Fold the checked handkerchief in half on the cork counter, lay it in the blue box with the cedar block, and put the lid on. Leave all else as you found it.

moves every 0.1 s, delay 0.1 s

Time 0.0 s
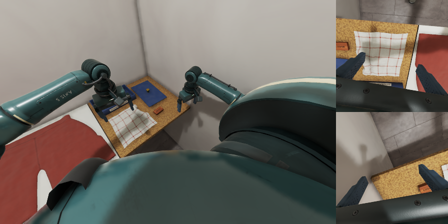C551 R530624360500600500416500446110e587579312 L445600327500600500416500446110e406548264 E467551

hold
B502502499
B507507497
B514514494
B521520491
B527525488
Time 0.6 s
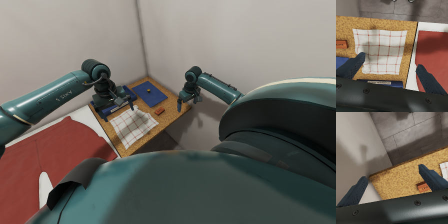C551 R529624360499600500416500446110e587579312 L445600327500600500416500446110e405548264 E467551

B532530486
B534533485
B535533485
B534532485
B533531486
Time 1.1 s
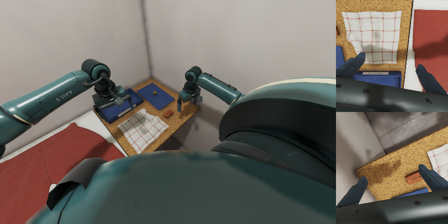C551 R530624360500600500416500446110e587579312 L445600327500600500416500446110e406548264 E467551

B529528488
B524523490
B518517492
B511511495
hold
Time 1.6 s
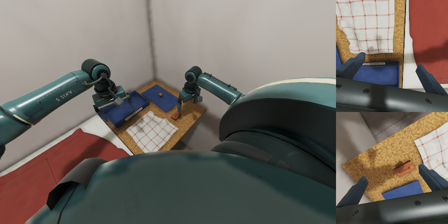C551 R530624360500600500416500446110e588579312 L446600327500600500416500446110e407548264 E467551

hold
hold
hold
hold
hold
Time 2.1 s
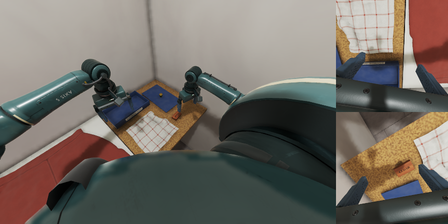C551 R530624360500600500416500446110e587579312 L445600327500600500416500446110e406548264 E467551

hold
E502499
E517488
E541472
E561458
E561458
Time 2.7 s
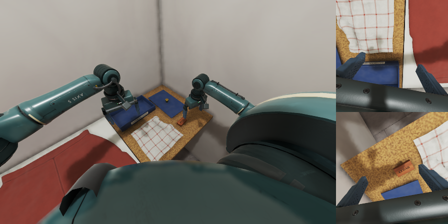C547 R542625356500600500411500454110e595580302 L455601331500600500411500454110e409550272 E472547

E542471
hold
hold
hold
hold
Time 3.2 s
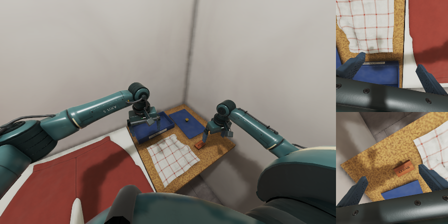C540 R565628344500600500404500471110e607583282 L475604336500600500404500471110e419552286 E483540

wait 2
R499498498500495500460 L503500496500495500460
R497495495500489500460 L506500490500489500460
R495491491500480500460 L510499483500480500460
R493487487500472500460 L514499476500472500460
R492484484500465500460 L519499469500465500460
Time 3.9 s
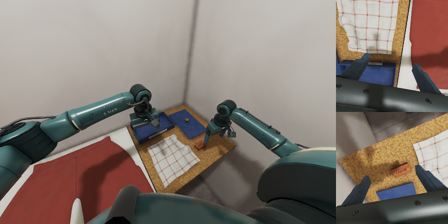C540 R563625341500600500413500450088e610580282 L478604331500600500413500450083e418554286 E483540

R490482481500460500460 L522499465500460500464
R490481481499459500500 L522499464500458500500
R490481481499458500500 L522499463500457500500
R489481481500457500500 L522498464500457500500e508503502
R489481481500458500500e507483504 L523499464500457500500e510499503
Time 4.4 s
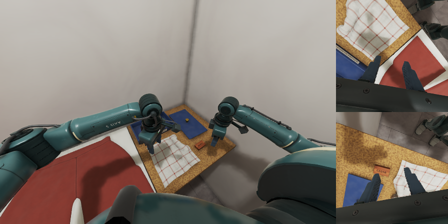C540 R558615331500600500471500404043e615572282 L490603312500600501471501404043e421558286 E483540

R489480480500458500500e507479506 L523499463500457500500e511495505
R490480480499460500500 L523499462499459499500e513500504
R491482482499465500500 L521498465499465499500e515497505
R491485484500471500500e501490505 L518499470500471500500e515493506
R493489488500480500500e502487505 L513499479500479500500e512495504
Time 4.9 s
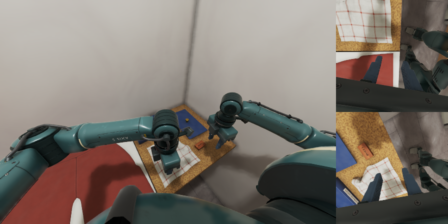C540 R553606322500600500538500407043e617566284 L501602293500600500537500407043e427557288 E483540

R496492492499487500500 L509500485499486500500
L505500493499493500500
L502500498500498500500
R500500500500500500500
hold
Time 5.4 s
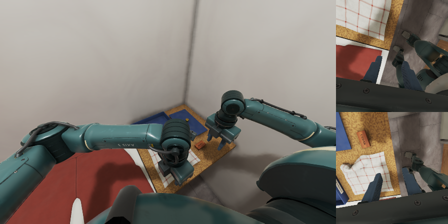C540 R551602318500600500557500418043e617562286 L505602286500600500557500418043e431556289 E483540

hold
R500503501 L500503500
R500509501e500508500 L500509500e499509500
R500515500e500515500 L500515500e499516500
R500520500e501519500 L500519501e499520500
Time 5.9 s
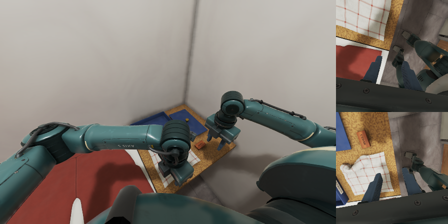C540 R551603318500600500557500418043e617562286 L505603286500600500557500418043e431557289 E483540

R500524500e501521499 L500523500e499522500
R500524500e501522499 L500525500e499523499
R500522500e500521499 L500522500e499521500
R500520500e500519499 L500520500e499519500
R500519500e500518500 L500519500e499518500
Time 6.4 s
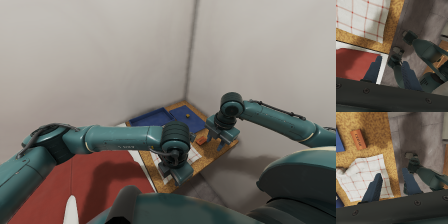C540 R551604318500600500557500418043e617564285 L505604286500600500557500418043e431558288 E483540

R500517500e500518500 L500517500e500518500
R500517500e500518500 L499517500e500518500
R500517500e500518500 L500517500e500518500
R500517500e500517500 L500518500e500517500
R500517500e501517500 L500517500e500517500
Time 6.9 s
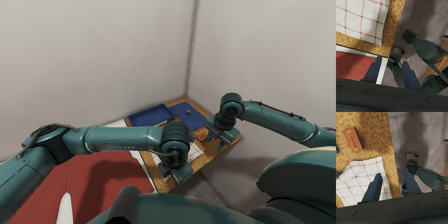C540 R551604318500600500557500418043e617564285 L505604286500600500557500418043e431558288 E483540

R500518500e501518500 L500518500e500518500
R500519500e500519500 L500519500e500519500
R500519500e500519500 L500519500e500519500
R500519500e500519500 L500518500e500519500
R500518500e500519500 L500518500e500519500
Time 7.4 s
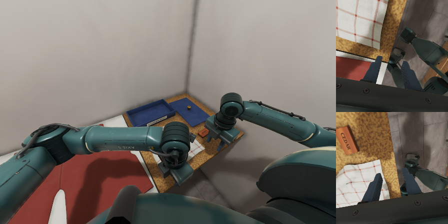C540 R551604318500600500557500418043e617564285 L505604286500600500557500418043e431559288 E483540

R500517500e500518500 L500518500e500518500
R500517500e500518500 L500517500e500517500
R500514500e500517501 L500513500e500515501
R500508500e500513501 L500508500e500511501
L500503500
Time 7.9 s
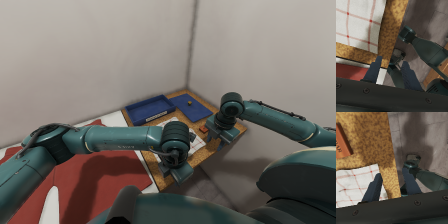C540 R551603318500600500557500418043e617563286 L505603286500600500557500418043e431557289 E483540

hold
hold
hold
hold
B503501500
B514504500
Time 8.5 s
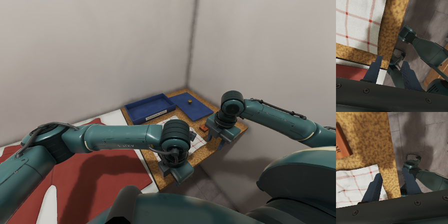C540 R551602318500600500557500418043e617562286 L505603286500600500557500418043e431557289 E483540

B527507500
L499501502 B534509500
B530508500
B516504500
hold
